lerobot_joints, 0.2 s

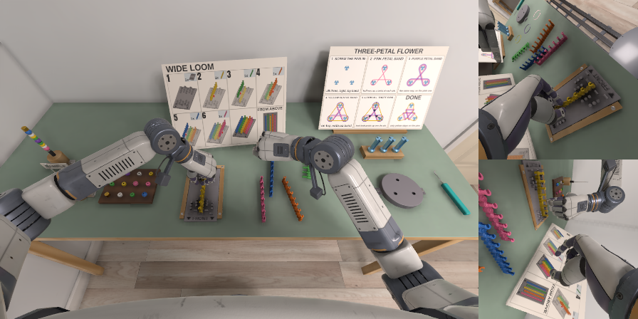R joints 16 24 -23 117 46 -60 -78, 547 -83 142, 79 7 -61, -9 100 0, 15, tips 14 29 124, 20 75 126, 6 43 67, -9 40 60, -20 34 62. L joints 46 40 -61 103 71 -71 -40, 477 120 48, 8 20 -98, -1 98 20, 0, tips 15 -33 124, 17 -51 122, 6 -44 74, -10 -40 66, -21 -40 59. Torso joints 709. Base. Head 0 53. Camera 122 0 633, 61 0 -80, 0 -100 0
{"right_j1.pos": 15.7, "right_j2.pos": 24.1, "right_j3.pos": -23.1, "right_j4.pos": 117.3, "right_j5.pos": 45.6, "right_j6.pos": -60.0, "right_j7.pos": -78.2, "right_grip.pos": 16, "right_thumb_x.pos": 14.5, "right_thumb_y.pos": 28.6, "right_thumb_z.pos": 124.1, "right_index_x.pos": 19.7, "right_index_y.pos": 75.0, "right_index_z.pos": 125.5, "right_middle_x.pos": 6.1, "right_middle_y.pos": 43.0, "right_middle_z.pos": 67.5, "right_ring_x.pos": -9.4, "right_ring_y.pos": 39.6, "right_ring_z.pos": 59.8, "right_little_x.pos": -19.5, "right_little_y.pos": 34.3, "right_little_z.pos": 61.6, "left_j1.pos": 46.0, "left_j2.pos": 39.9, "left_j3.pos": -61.4, "left_j4.pos": 102.7, "left_j5.pos": 70.6, "left_j6.pos": -71.5, "left_j7.pos": -40.0, "left_grip.pos": 0, "left_thumb_x.pos": 14.8, "left_thumb_y.pos": -33.1, "left_thumb_z.pos": 124.1, "left_index_x.pos": 17.1, "left_index_y.pos": -51.4, "left_index_z.pos": 122.2, "left_middle_x.pos": 5.7, "left_middle_y.pos": -44.0, "left_middle_z.pos": 74.4, "left_ring_x.pos": -10.2, "left_ring_y.pos": -40.0, "left_ring_z.pos": 66.2, "left_little_x.pos": -21.5, "left_little_y.pos": -39.5, "left_little_z.pos": 59.2, "t1.pos": 709.2, "forward.pos": 0.0, "left.pos": 0.0, "turn_left.pos": 0.0, "pan.pos": 0.0, "tilt.pos": 52.8}

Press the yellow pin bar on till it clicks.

{"right_j1.pos": 13.2, "right_j2.pos": 26.5, "right_j3.pos": -20.9, "right_j4.pos": 118.4, "right_j5.pos": 46.2, "right_j6.pos": -59.5, "right_j7.pos": -76.9, "right_grip.pos": 26, "right_thumb_x.pos": 15.3, "right_thumb_y.pos": 18.5, "right_thumb_z.pos": 124.9, "right_index_x.pos": 15.7, "right_index_y.pos": 74.9, "right_index_z.pos": 125.5, "right_middle_x.pos": 6.1, "right_middle_y.pos": 43.2, "right_middle_z.pos": 73.9, "right_ring_x.pos": -10.3, "right_ring_y.pos": 39.8, "right_ring_z.pos": 64.9, "right_little_x.pos": -20.2, "right_little_y.pos": 37.5, "right_little_z.pos": 59.3, "left_j1.pos": 46.8, "left_j2.pos": 41.1, "left_j3.pos": -60.9, "left_j4.pos": 104.2, "left_j5.pos": 71.4, "left_j6.pos": -72.9, "left_j7.pos": -39.5, "left_grip.pos": 13, "left_thumb_x.pos": 14.8, "left_thumb_y.pos": -32.2, "left_thumb_z.pos": 124.1, "left_index_x.pos": 12.1, "left_index_y.pos": -77.4, "left_index_z.pos": 127.2, "left_middle_x.pos": 5.7, "left_middle_y.pos": -43.9, "left_middle_z.pos": 74.4, "left_ring_x.pos": -10.2, "left_ring_y.pos": -39.9, "left_ring_z.pos": 66.2, "left_little_x.pos": -21.2, "left_little_y.pos": -39.6, "left_little_z.pos": 59.3, "t1.pos": 708.6, "forward.pos": 0.0, "left.pos": 0.1, "turn_left.pos": 0.0, "pan.pos": 0.0, "tilt.pos": 52.8}
